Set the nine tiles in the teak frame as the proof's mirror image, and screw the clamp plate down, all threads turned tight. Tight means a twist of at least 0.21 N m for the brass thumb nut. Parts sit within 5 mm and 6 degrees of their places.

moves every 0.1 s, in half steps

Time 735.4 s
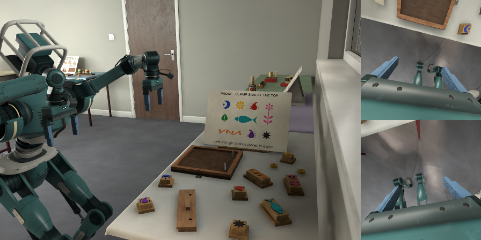C517 R392590494501600500460501408110e333548449 L466585577500600500461501408110e431543642

hold
L500490500
L500474500
L500456500
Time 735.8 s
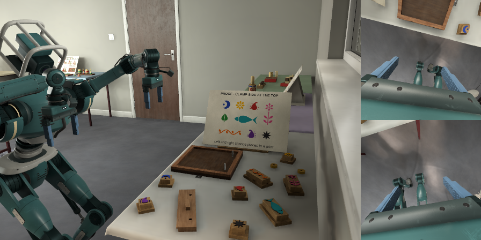C517 R392590494501600500460501408110e333548449 L466581577500600500461500408110e431542641

L500440500
L500442500
L500460500
L500480500
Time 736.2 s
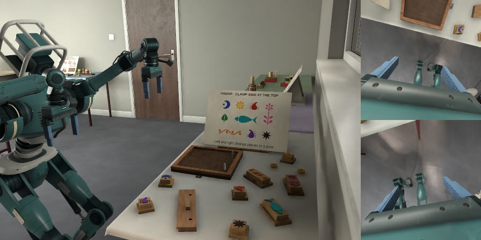C517 R392590494501600500460501408110e333548449 L466570577500600500461500408110e429538638

hold
hold
L500500500
B502501501
B508504502
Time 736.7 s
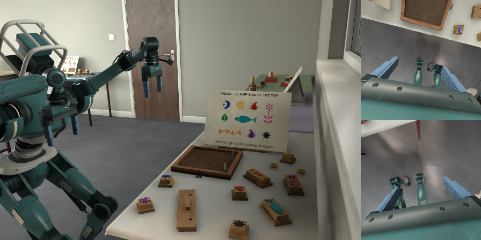C517 R392590494501600500460501408110e333548449 L467570577500600500461501408110e429538638

B516508504
B525512507
B533516509
B539519510
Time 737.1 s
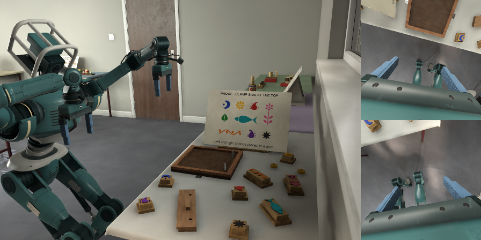C517 R407590496501600501462501407110e347548450 L480570581501600500463501407110e439538641

B545522512
B550524514
B554527515
B557529516
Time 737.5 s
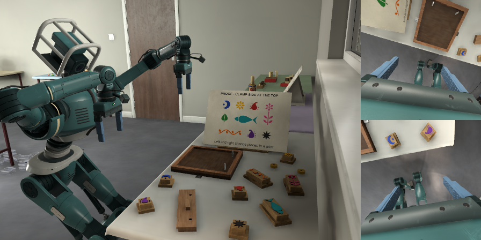C517 R436590501501600501466501406110e376548452 L505570589500600500467501405110e461538646

B560530516
B561530517
B561530517
B561530516
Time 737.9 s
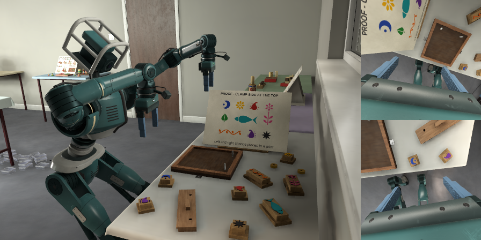C517 R470590508501600501471501404110e412548457 L534570600500600500472500404110e487538655

B559529516
B555528515
B551526514
B547523513
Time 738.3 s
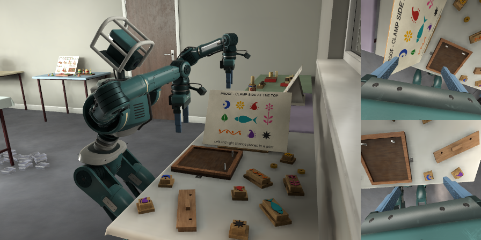C517 R500590517501600501475501403110e445548463 L560570611500600500477500403110e511538664

B541519511
B534516509
B527513507
B519510506
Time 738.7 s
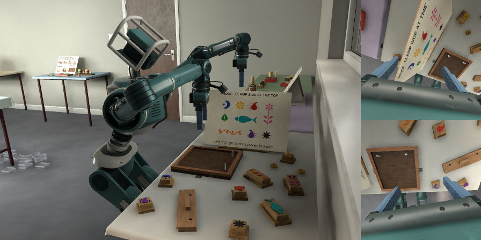C517 R517590522501600501478501402110e466548467 L575570618500600500479500402110e526538670

B511506503
hold
hold
hold
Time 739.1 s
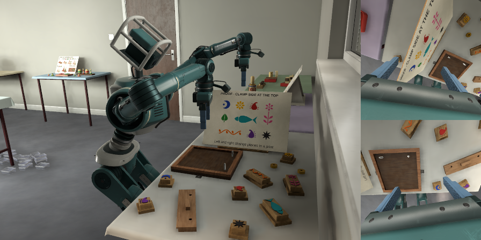C517 R519590523501600501478501402110e470548468 L576570619500600500479500402110e528538672

hold
hold
hold
R502506484500502500460
R506514464500504500460
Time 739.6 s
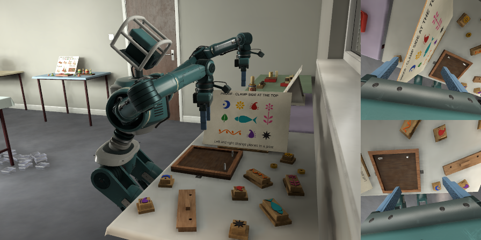C517 R519591520501600501477501403102e469549467 L576570619500600500480500402110e528538672

R513528434500516502460
R519538408498534502460
R521544394498552500466
R523544388498566500500e460530480
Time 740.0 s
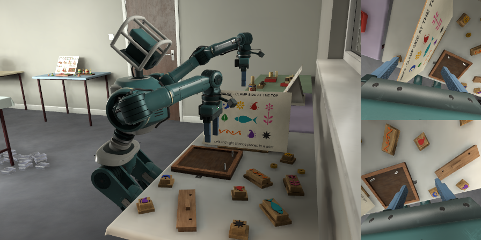C517 R523600500500600500449500414066e462557462 L576570619500600500480500402110e528538672

R523546386498574500500e468526486
R523544386498576498500e472526488
R523546386500576498500e482522492
R523546386500576500500
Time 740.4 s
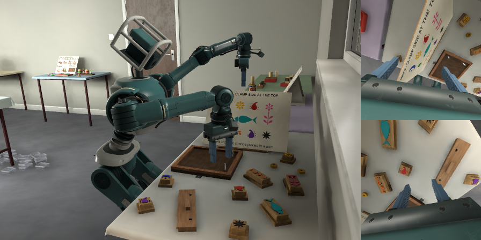C517 R528610475500600501411500455055e456562460 L576570619500600500480500402110e528538672

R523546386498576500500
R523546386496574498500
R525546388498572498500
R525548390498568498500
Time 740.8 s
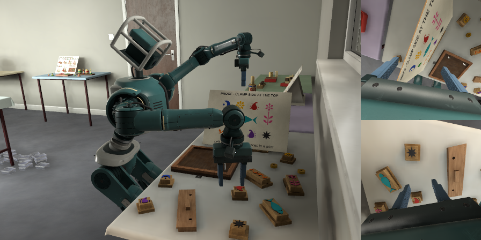C517 R532620450499600501400499509055e458566459 L576570619500600500479500402110e528538672

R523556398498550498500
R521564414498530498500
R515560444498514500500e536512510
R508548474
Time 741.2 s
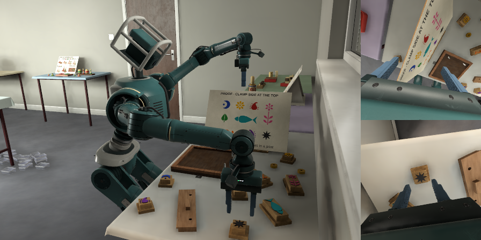C517 R535633434499600500404499529055e466569461 L576570619500600500480500402110e528538672

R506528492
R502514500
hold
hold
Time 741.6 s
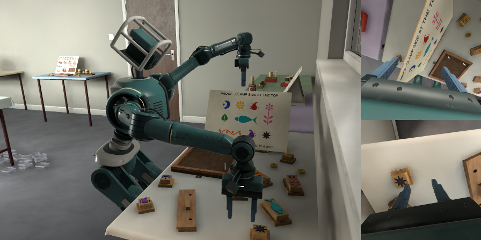C517 R536636434499600500404500529055e468570462 L576570619500600500480500402110e528538672

hold
hold
hold
R500488498
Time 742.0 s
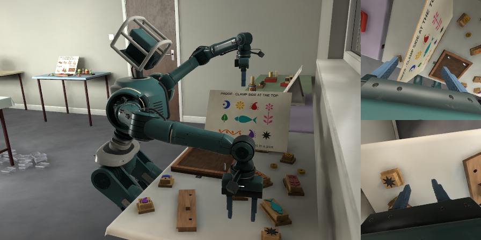C517 R536636434499600500404500529055e468570462 L576570619500600500480500402110e528538671

R496476492
R486462474
R474458456502500498500
R466464446
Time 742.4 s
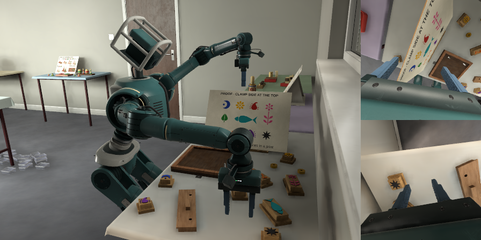C517 R532628427501600500404500529055e466568461 L576570619500600500479500402110e528538671

R467476444
R476488458
R486496474
R492498488
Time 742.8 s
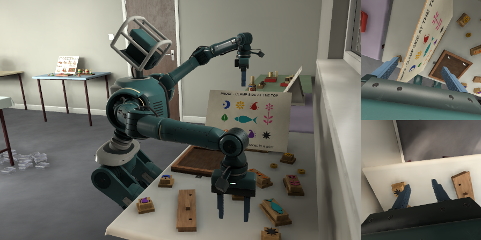C517 R527625419501600501404500529055e465568461 L576570619500600500480500402110e528538671

hold
hold
hold
B501499505
B504497519
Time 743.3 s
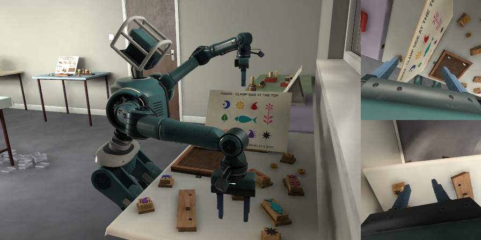C517 R527625419501600501404500528055e466568461 L576570619500600500480500402110e528538672

B507495536
B510494548
B510494548
B508495537
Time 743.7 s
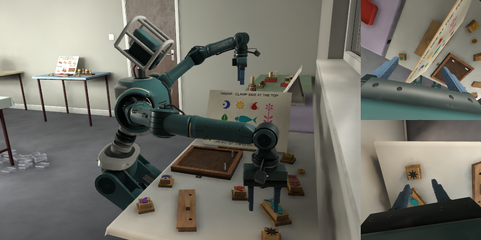C517 R552625429500600501401500516055e486568462 L575570633500600500493500400110e520538679

B504498518
hold
hold
hold
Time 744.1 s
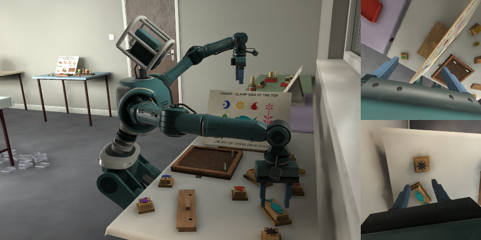C517 R558625431500600501401500513055e491568463 L574570637500600500496500400110e518538681

hold
hold
R496506490500504500500
R490514480500510500500
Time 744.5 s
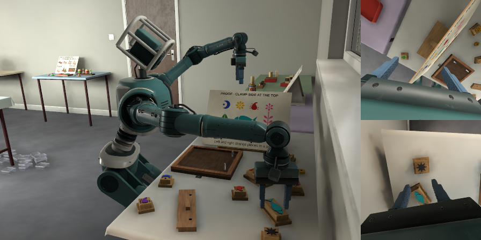C517 R558626430500600501401500515055e491569463 L574570637500600500496500400110e518538681

R486528468500518500500
R484538460498522500500
R486540468498516500500
R492532482
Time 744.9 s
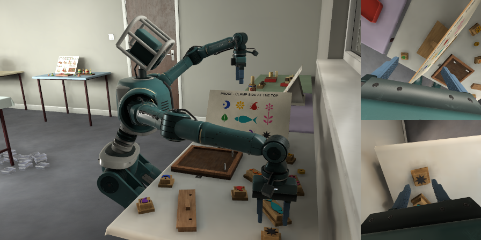C517 R555634423500600500404500527055e491572463 L574570637500600500496500400110e518538681

R498520494500500500500
R502510500
hold
hold
hold
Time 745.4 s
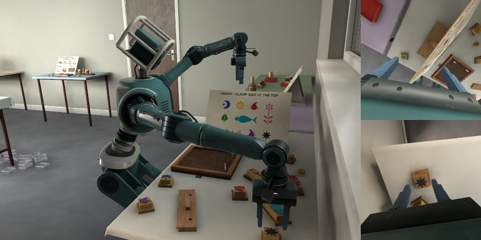C517 R555636423500600500404500527055e492573463 L574570637500600500496500400110e518538681

R500512500
R500526502
R500534502
R500536500
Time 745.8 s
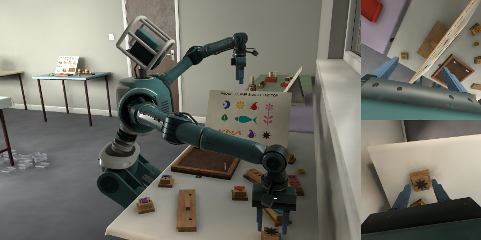C517 R555641423500600500404500527055e492575463 L574570637500600500496500400110e518538681

R500528500
R500518500
hold
hold
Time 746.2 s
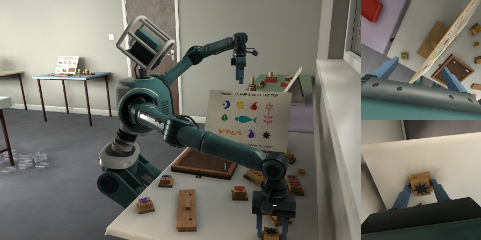C517 R555645423500600500404500527055e493577463 L574570637500600500496500400110e518538681

R500500500500500500475
hold
hold
hold
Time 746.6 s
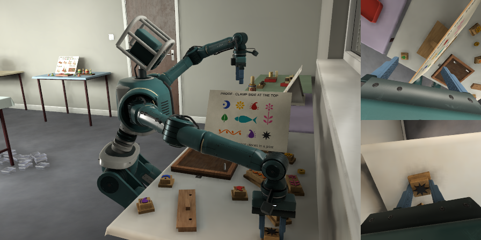C517 R555645423500600500404500527040e493577463 L574570637500600500496500400110e518538681

hold
hold
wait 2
R500486500
R500468502
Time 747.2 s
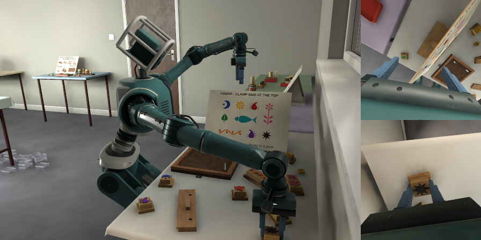C517 R555643423500600500404500527039e493577463 L574570637500600500496500400110e518538681

R498444508
R498428522
R494436552
R487456580
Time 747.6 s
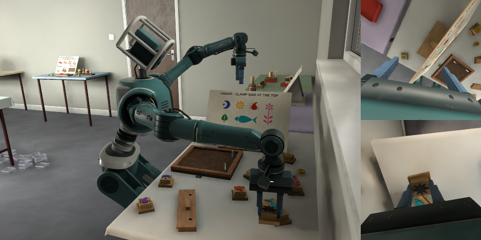C517 R554630431500600499404501527039e486571460 L574570637500600500496500400110e518538681

R485474600500502502500
R483490614e458492488
R483498622502502500500
R481500626502504500500
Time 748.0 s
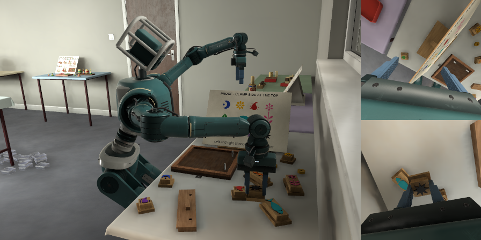C517 R550627456500600499404501528039e476570457 L574570637500600500496500400110e518538681

R479502626
R477502624502504502500
R475502624502504502500
R471500624502504500500
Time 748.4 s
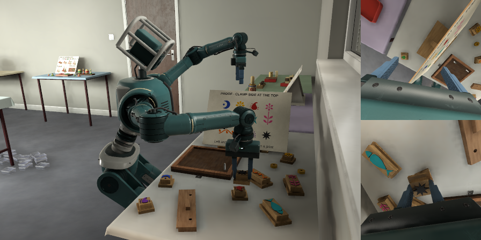C517 R545627483500600499405501531039e476570457 L574570637500600500496500400110e518538681

R467500622502504500500e518486506
R463502622502504502500e526482508
R461502622502504502500e538482514
R459502620e548482520
